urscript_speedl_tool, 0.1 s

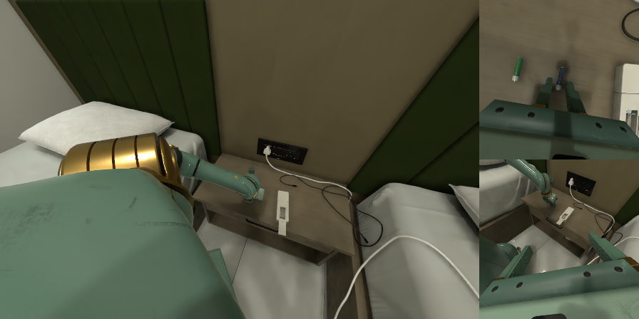R 255 392 -48, -23 52 83, 88 -26 41, 110. L 63 663 438, 15 90 41, 94 0 -35, 27. Camera 680, 0 69 72, 100 0 0

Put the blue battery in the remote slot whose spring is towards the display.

speedl(in_tool([0.000, 0.000, 0.000, 0.00, 0.00, 0.00]), a=5) # right
rq_move(0) # right
speedl(in_tool([0.000, 0.000, 0.000, 0.00, 0.00, 0.00]), a=5) # left
rq_move(193) # left
